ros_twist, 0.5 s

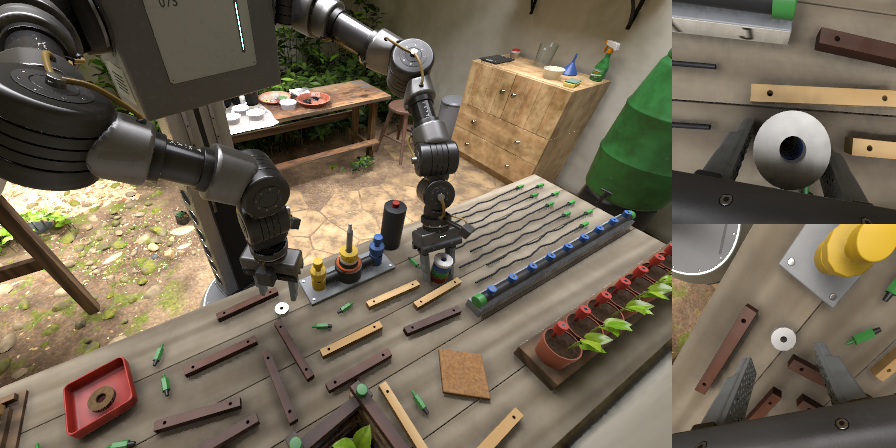R 495 -146 76, 0 0 -100, 83 56 0, 58. L 691 198 16, 38 -18 -91, -41 -91 0, 58. Camera 864 -336 627, -53 52 -67, 70 71 0

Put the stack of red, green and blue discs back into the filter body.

right_twist: {linear: {x: 0.000, y: 0.000, z: 0.000}, angular: {x: 0.00, y: 0.00, z: 0.00}}
right_gripper: {position: 0.058}
left_twist: {linear: {x: 0.001, y: 0.000, z: 0.001}, angular: {x: 0.00, y: 0.00, z: 0.00}}
left_gripper: {position: 0.041}
